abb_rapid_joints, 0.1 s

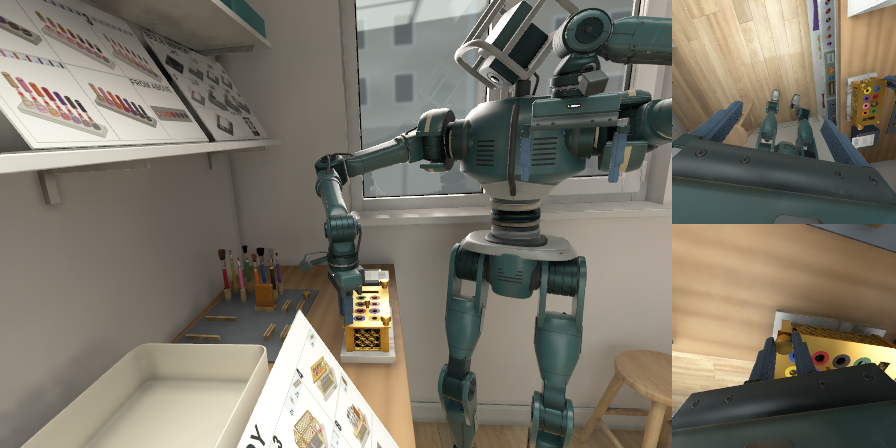R joints 72 51 -94 89 -102 72 -99, 480 -289 114, 0 0 -100, -66 -75 0, 23. L joints 110 34 -85 105 -70 101 -106, 401 112 432, 0 0 -100, 0 -100 0, 110. Torso joints 489. Base. Camera 1093 108 517, -81 -54 -24, -54 84 -6
T_ROB_R: MoveAbsJ [72.2,50.8,-93.9,88.9,-101.5,72.4,-98.6], vmax, fine, tool0;
T_ROB_R: g_MoveTo 23.2;
T_ROB_L: MoveAbsJ [109.9,34.4,-85.1,105.3,-69.6,100.9,-106.4], vmax, fine, tool0;
T_ROB_L: g_MoveTo 110.0;
Set_torso [488.8];
Set_base [0.0,0.0,0.0];

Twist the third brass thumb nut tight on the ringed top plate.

T_ROB_R: MoveAbsJ [71.9,50.8,-93.6,88.8,-101.5,72.6,-72.0], vmax, fine, tool0;
T_ROB_R: g_MoveTo 0.0;
T_ROB_L: MoveAbsJ [110.0,34.4,-85.1,105.2,-69.6,100.9,-106.4], vmax, fine, tool0;
Set_base [0.1,-0.2,0.0];
